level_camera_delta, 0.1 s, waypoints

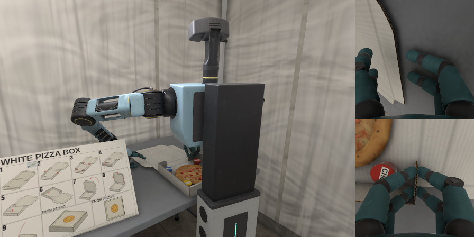R 88 492 1155, -3 100 4, -65 -5 75, 0, tips 19 -3 130, 19 10 131, -19 7 131, -19 -6 131. L -249 543 1108, 47 81 35, -66 59 -47, 49, tips 18 -5 124, 19 -70 129, -19 -71 129, -19 -4 121. Base. Camera 548, 0 23 97, 100 -1 0

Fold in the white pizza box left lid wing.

R502479497506500505500t500523485i500465475m500465474r500535474 L500500500500500500501t500501500i500501500m500502500r500499500 B501501500
